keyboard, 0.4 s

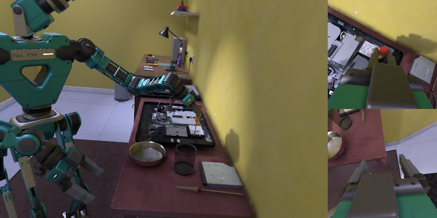R -169 464 504, 74 67 6, 3 6 -100, 94. L 191 389 946, 68 70 23, 33 -1 -94, 24. Camera 549, 3 38 92, 100 -8 0

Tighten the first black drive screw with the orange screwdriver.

L> d1 r1 w1 e37 x24
